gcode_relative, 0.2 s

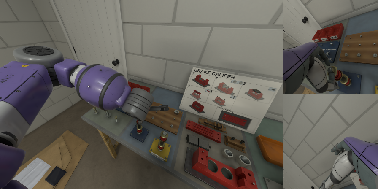R 459 -226 468, 37 92 -9, 91 -35 21, 96, tips 15 -12 123, 21 106 124, 4 106 125, -13 107 122. L 410 137 145, 0 -1 -100, -86 -52 0, 12, tips 18 -28 107, 17 -66 108, 6 -43 74, -10 -40 66. Base. Camera 142 28 521, 74 26 -63, 33 -94 0

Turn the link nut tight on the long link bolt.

T2 G91 G1 X0.0 Y0.0 Z0.0 A0.0 B0.0 C0.0 S11.2
T2 M100 (thumb) -0.5 -0.9 0.7
T2 M100 (index) -0.7 1.1 0.2
